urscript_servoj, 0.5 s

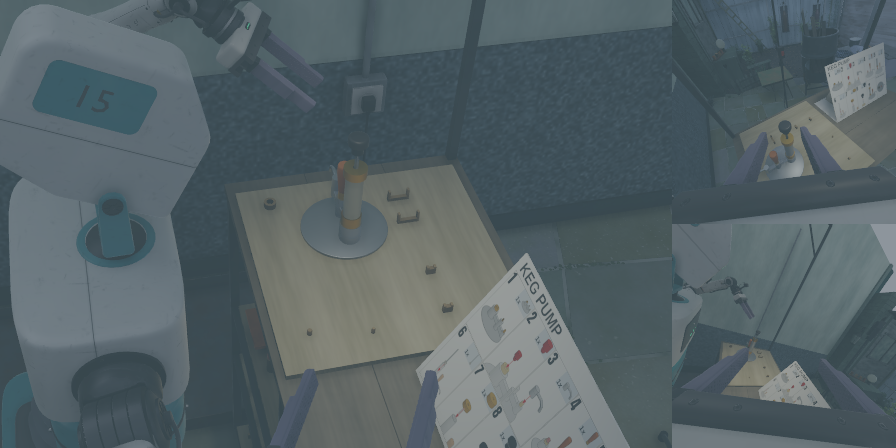R joints 15 66 54 109 -44 89 -35, 318 -332 1323, 48 86 -13, 85 -43 31, 128. L joints 114 99 -72 124 -73 73 7, 418 356 1201, 73 -32 -60, -41 -91 0, 60. Torso joints 358. Base. Camera 72 -948 2212, 21 68 -70, 97 -25 6
servoj([0.2562, 1.1461, 0.9406, 1.9008, -0.7697, 1.5512, -0.6158]) # right
rq_move(0) # right
servoj([1.9917, 1.7354, -1.2559, 2.1719, -1.2802, 1.2799, 0.1154]) # left
rq_move(135) # left
set_torso([0.358])
set_base([0.000, 0.000, 0.0000])

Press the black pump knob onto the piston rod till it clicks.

halt
